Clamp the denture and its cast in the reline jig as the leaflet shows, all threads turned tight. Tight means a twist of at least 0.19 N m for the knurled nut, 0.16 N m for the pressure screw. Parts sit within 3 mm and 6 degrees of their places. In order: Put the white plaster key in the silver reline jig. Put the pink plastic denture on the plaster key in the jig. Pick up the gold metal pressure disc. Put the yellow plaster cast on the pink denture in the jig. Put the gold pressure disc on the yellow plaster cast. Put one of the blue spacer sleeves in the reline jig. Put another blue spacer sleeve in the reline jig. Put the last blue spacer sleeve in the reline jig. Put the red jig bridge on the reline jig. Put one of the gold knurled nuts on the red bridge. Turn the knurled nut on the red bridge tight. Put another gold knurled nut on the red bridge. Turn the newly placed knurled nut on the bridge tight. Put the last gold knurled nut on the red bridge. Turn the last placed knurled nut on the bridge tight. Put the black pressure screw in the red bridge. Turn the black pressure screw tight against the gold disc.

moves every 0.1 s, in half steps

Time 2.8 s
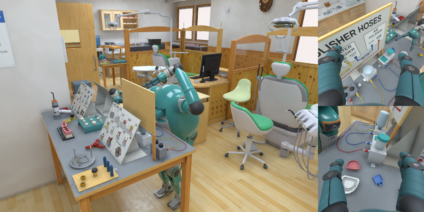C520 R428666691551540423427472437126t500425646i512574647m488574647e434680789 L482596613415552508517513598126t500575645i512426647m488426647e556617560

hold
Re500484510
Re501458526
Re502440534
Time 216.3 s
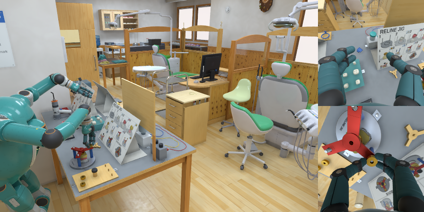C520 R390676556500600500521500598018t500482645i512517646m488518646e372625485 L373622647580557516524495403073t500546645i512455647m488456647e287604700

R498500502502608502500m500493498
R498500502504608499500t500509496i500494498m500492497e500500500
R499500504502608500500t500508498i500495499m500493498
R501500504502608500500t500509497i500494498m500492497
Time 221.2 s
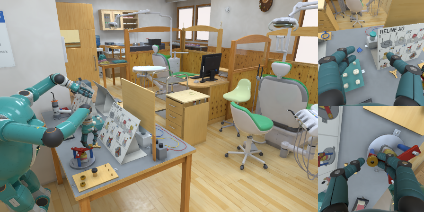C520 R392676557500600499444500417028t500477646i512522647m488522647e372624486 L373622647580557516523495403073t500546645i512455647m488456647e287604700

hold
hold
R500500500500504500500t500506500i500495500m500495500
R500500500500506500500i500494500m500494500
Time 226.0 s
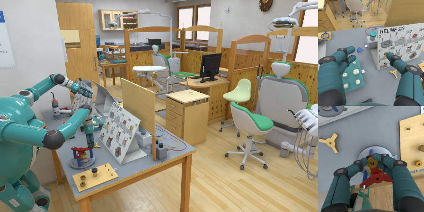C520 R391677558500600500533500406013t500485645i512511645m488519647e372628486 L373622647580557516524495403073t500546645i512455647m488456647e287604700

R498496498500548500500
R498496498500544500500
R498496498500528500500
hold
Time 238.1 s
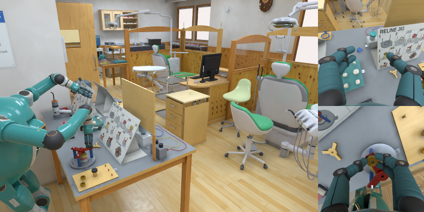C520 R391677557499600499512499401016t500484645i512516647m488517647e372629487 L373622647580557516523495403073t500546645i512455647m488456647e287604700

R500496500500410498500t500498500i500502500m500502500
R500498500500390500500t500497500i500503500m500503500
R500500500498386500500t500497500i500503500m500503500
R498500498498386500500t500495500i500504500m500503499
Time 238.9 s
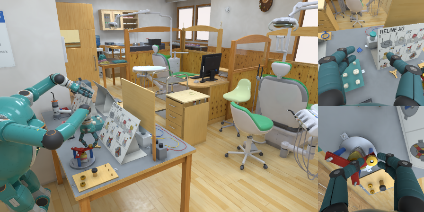C520 R390676557500600500598500520029t500476645i512522647m488523646e372627485 L373622647580557516523495403073t500546645i512455647m488456647e287604700

R500498498498386498500
R500500498498386500500
R499500496498386500500
R501500496498388500500
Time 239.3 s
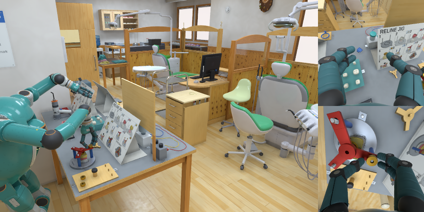C520 R390676556500600500550500587029t500476645i512522647m488523646e371626485 L373622647580557516524495403073t500546645i512455647m488456647e287604700

R502498498498386500500
R504498499498386498500
R504498499498386498500
R502500498496386501500e500490500
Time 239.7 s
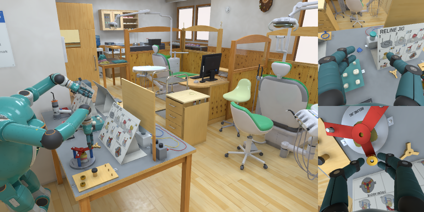C520 R391676556500600500467500595029t500476645i512522647m488523646e371626484 L373622647580557516523495403073t500546645i512455647m488456647e287604700

R502500500496394501500
R502500500500434500500
R502502500500476500500
hold
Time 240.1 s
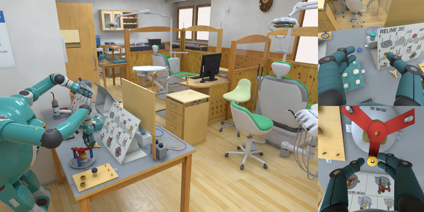C520 R391676556500600500433500574029t500476645i512522647m488523646e371625484 L373622647580557516523495403073t500546645i512455647m488456647e287604700

hold
R498500500500502500500t500504500i500495500m500496500
R498500500500506500500t500511500m500489500
R500500500500512500500t500510500i500495500
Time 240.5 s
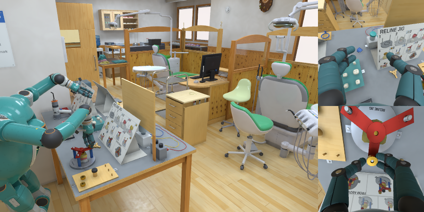C520 R391676556500600500435500576020t500482646i512519647m488519647e371625485 L373622647580557516523495403073t500546645i512455647m488456647e287604700

R500500500500518500500t500505500i500494500m500499500
R500500500500536500500t500504498i500495499m500496498
R500500500502554500500t500514493i500488495m500488494
R500500500502562500500t500518491i500487494m500484493
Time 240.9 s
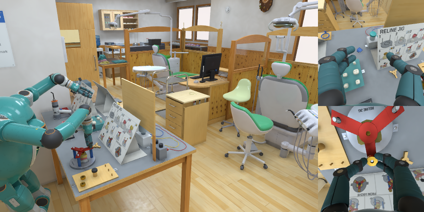C520 R391676556500600500461500592016t500484645i512516646m488519647e371625485 L373622647580557516523495403073t500546645i512455647m488456647e287604700

R500500500502562500500t500519491i500486494m500482493
R500498500502562500500t500520490i500486494m500480492
R500498502502564500500t500522489i500485494m500478492
R502498502500564500500m500478491e502494502
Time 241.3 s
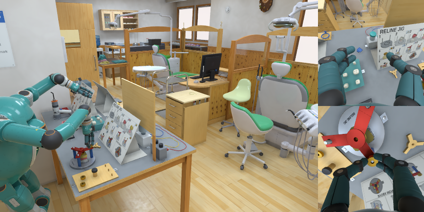C520 R390676556500600500506500600014t500484645i512513645m488519646e371626484 L373622647580557516523495403073t500546645i512455647m488456647e287604700

R502498502500560500500i500487494
R502500500500490500500
Ri500491496m500477491
hold
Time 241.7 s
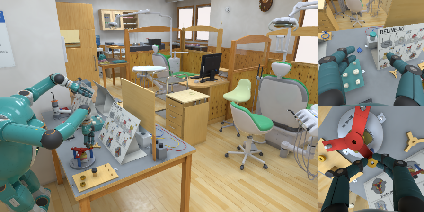C520 R389676556499600500508500600013t500485645i512511645m488519646e371626484 L373622647580557516523495403073t500546645i512455647m488456647e287604700

hold
hold
R504500499500508500500
R504500499500518500500
R504500499500520500500
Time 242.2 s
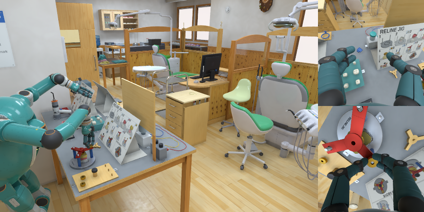C520 R389676556499600500515500599013t500485644i512511645m488519646e371626484 L373622647580557516524495403073t500546645i512455647m488456647e287604700

R504500499500522500500
R504500499500522498500
R506500499500522498500i500493497m500476490
R506500499500524500500
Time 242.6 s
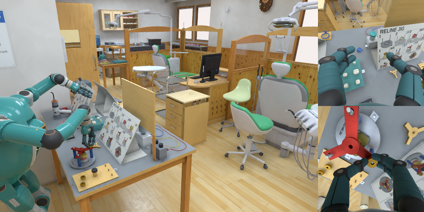C520 R389677556500600500531500595011t500486644i512509644m488519646e371626484 L373622647580557516524495403073t500546645i512455647m488456647e287604700

R506500499500524500500
R506500499500518500500i500496498m500475489
R506498497500512500500
R506498497500510500500
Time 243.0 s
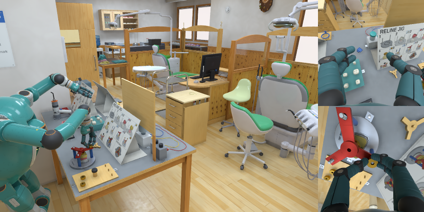C520 R389677557499600500543500590011t500486644i512508644m488520647e371627485 L373622647580557516523495403073t500546645i512455647m488456647e287604700

R508498497500508500500
R508498497500508500500
R500500500500498500500
Ri500498499m500473488
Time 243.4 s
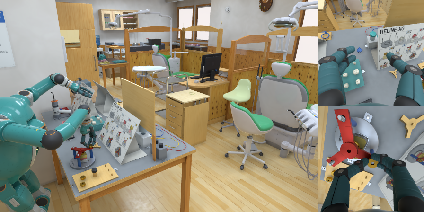C520 R389677557499600500545500589010t500486644i512508644m488520647e371627485 L373622647580557516523495403073t500546645i512455647m488456647e287604700

R502500500
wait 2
Rt500512495i500499500m500484495
Rt500501500i500499500m500498500
Rt500499500i500501500m500501500
Rt500497500i500503500m500502500
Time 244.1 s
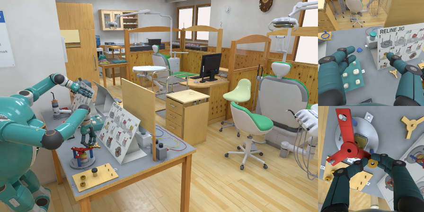C520 R389676557499600500544500590014t500484645i512508644m488522647e371627485 L373622647580557516524495403073t500546645i512455647m488456647e287604700

Rt500497500i500505500m500503500
Rt500494500i500510501m500504500
Rt500494501i500514502
Ri500515502m500501499
